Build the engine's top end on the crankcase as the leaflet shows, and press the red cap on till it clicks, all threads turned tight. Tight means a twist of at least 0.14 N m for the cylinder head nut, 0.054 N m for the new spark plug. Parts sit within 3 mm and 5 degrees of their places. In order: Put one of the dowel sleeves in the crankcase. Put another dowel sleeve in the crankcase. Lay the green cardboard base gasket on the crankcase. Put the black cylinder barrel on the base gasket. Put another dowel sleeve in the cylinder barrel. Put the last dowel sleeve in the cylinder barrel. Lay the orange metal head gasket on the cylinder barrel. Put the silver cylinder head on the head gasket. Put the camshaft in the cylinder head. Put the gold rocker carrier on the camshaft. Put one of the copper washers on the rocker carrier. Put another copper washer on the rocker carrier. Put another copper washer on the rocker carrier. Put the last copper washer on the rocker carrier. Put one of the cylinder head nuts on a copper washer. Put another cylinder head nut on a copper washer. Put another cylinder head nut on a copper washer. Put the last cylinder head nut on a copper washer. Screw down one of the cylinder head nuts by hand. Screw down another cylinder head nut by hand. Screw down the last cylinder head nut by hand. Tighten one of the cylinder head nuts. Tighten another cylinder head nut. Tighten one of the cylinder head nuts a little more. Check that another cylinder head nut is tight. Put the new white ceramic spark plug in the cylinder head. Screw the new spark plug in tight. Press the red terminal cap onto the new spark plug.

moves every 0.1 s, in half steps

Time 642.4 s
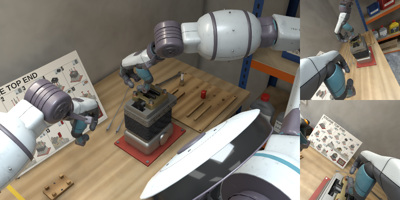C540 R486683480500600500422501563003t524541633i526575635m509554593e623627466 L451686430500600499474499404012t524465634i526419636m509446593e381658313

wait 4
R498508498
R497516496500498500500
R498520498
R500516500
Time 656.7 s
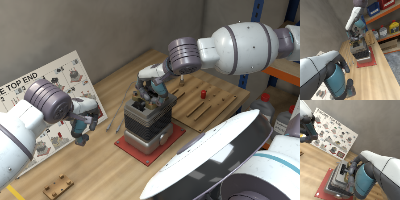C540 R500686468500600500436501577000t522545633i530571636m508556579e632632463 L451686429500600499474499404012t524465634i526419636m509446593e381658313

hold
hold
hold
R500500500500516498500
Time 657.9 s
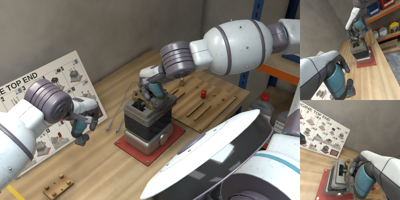C540 R500686467501600500456500590000t522545634i530572636m508556579e626624463 L451686429500600499474499404012t524465634i526419636m509446593e381658313

Rt508518490
hold
hold
Rt506514492i500485491
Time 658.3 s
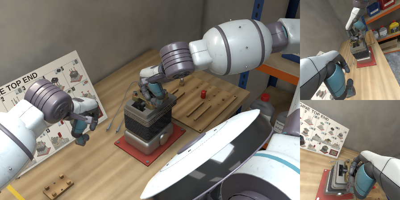C540 R500686468501600500456501590000t522545634i530572636m508556579e626623463 L452686430500600499474499404012t524465634i526419636m509446593e381658313

Rt502505498i499495498
Rt500499500i501500500
Ri502501500
Rt500499500i501501500
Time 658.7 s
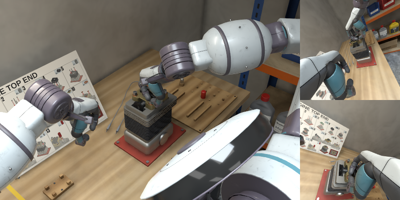C540 R500686467501600500457501590000t522545633i530572636m508556579e625623463 L452686430500600499474499404012t524465634i526419636m509446593e381658313

R500500500t500498500i500502500
Rt500496500i500504500
Rm500500501
Rt501498500i498502500m500499506
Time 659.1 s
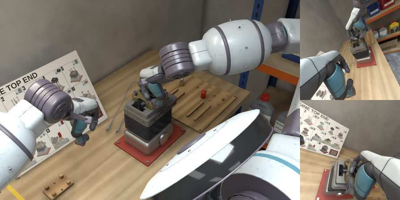C540 R500686467501600500457501590004t522541633i530576636m508555579e625623463 L451686430500600499474499404012t524465634i526419636m509446593e381658313

Rt502500500i498500499m500500507
Ri498499499m500500507
Ri498499499m500500507
Rm500499506
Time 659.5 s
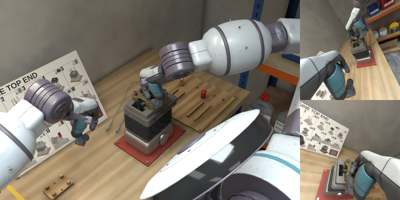C540 R500686467501600500457501590004t524541633i527575635m508555589e625623463 L451686430500600499474499404012t524465634i526419636m509446593e381658313

Rm500499505
Rm500500502
Rm500500502
R500494500
R500486500
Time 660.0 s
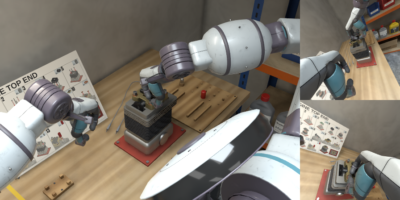C540 R500686467501600500457501590003t524541633i527575635m508554593e625623463 L451686430500600499474499404012t524465634i526419636m509446593e381658313

R499484508500490500500
R499488516500480500500
R500494524500470500500
R498498527500466500500e530550507
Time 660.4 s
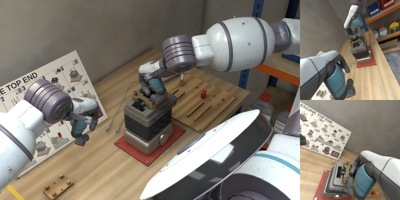C540 R500683470501600500446501584003t524541633i527575635m508554593e629626463 L451686429500600499474499404012t524465634i526419636m509446593e381658313

R497500529500462500500
R497500529500462500500
R496498527500462502500
R498498527498462502500
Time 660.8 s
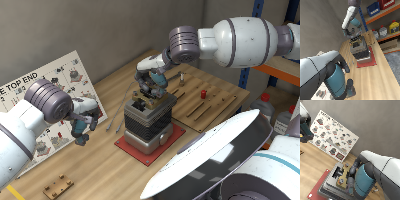C540 R499683476502600500425501566003t524541633i527575635m508554593e633635464 L451686430500600499474499404012t524465634i526419636m509446593e381658313

R499500529498464502500
R497500529500464500500
R496500527500462500500
R496498527500462500500
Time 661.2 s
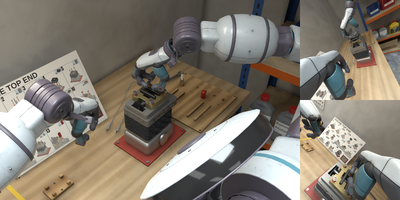C540 R498683481501600500410501544003t524541633i527575635m508554593e635640464 L452686430500600499474499404012t524465634i526419636m509446593e381658313

R497500529500462500500
R497500529500462502500
R496500527500464500500
R496500527500464500500
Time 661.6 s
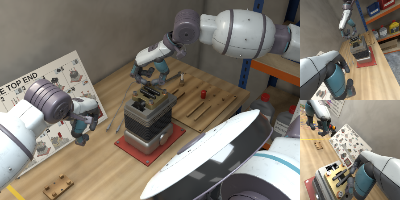C540 R498683487501600500402501518003t524541633i527575635m508554593e634641466 L452686430500600499474499404012t524465634i526419636m509446593e381658313

R496498527500462500500
R496500527500464500500
R498502523500470500500
R499500516500478500500
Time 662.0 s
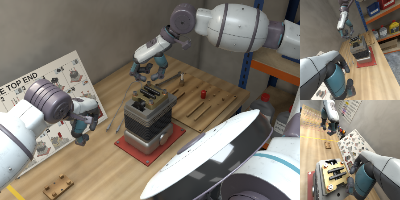C540 R497683492501600500400501493003t524541633i527575635m508554593e630640468 L451686430500600499474499404012t524465634i526419636m509446593e381658313

R499500508500488500500
hold
hold
hold
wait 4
